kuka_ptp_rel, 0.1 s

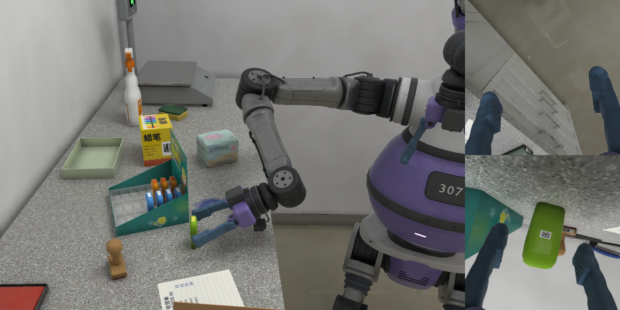R joints 102 56 -119 96 -146 89 -68, 586 -516 52, 42 -78 -46, 88 47 0, 77. L joints 123 -4 -94 67 -57 97 -108, 437 -82 240, 0 0 -100, 0 100 0, 100. Torso joints 196. Camera 1213 -182 607, -82 -34 -47, -39 92 2

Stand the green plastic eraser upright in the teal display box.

R: PTP_REL {A1 -0.14, A2 -0.72, A3 2.26, A4 -2.13, A5 3.98, A6 1.44, A7 1.86}
R: GRIP(85.5)
